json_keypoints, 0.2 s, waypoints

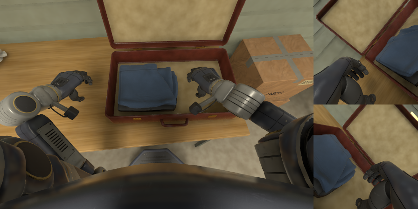R 377 -165 1003, 24 -1 -97, 92 33 22, 49, tips 15 15 124, 21 79 126, 4 79 126, -13 80 122, -28 82 109. L 383 257 1004, 24 0 -97, -91 35 -23, 50, tips 15 -15 124, 21 -79 125, 4 -80 126, -13 -79 121, -27 -82 109. Base. Head -3 66. Camera 91 -4 1494, 41 -2 -91, -5 -100 0
{"right": {"points": [348.3, -164.2, 1119.7, 345.2, -176.1, 995.4, 408.7, -153.5, 1010.9], "thumb": [14.8, 14.8, 124.4], "index": [20.9, 79.0, 125.5], "middle": [3.8, 78.9, 125.7], "ring": [-12.6, 79.6, 121.7], "little": [-27.8, 81.8, 109.5]}, "left": {"points": [354.0, 257.6, 1120.4, 351.4, 269.7, 996.0, 414.8, 244.9, 1012.0], "thumb": [14.9, -14.6, 124.2], "index": [21.2, -79.2, 125.4], "middle": [3.8, -79.7, 125.6], "ring": [-13.0, -79.4, 121.4], "little": [-27.1, -81.6, 109.4]}, "base": [0.0, 0.0, 0.000], "head": [-0.050, 1.151]}

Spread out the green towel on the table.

{"right": {"points": [348.6, -164.8, 1119.3, 345.4, -176.9, 995.0, 408.9, -154.4, 1010.5], "thumb": [14.9, 14.7, 124.4], "index": [20.9, 79.2, 125.6], "middle": [3.9, 78.4, 125.7], "ring": [-12.6, 79.3, 121.7], "little": [-27.8, 82.0, 109.4]}, "left": {"points": [354.2, 256.6, 1120.4, 351.4, 268.7, 995.9, 415.3, 243.8, 1012.0], "thumb": [15.0, -14.6, 124.2], "index": [21.1, -78.8, 125.4], "middle": [3.8, -78.9, 125.6], "ring": [-12.9, -78.9, 121.5], "little": [-27.2, -80.9, 109.3]}, "base": [-1.0, 8.5, 0.000]}
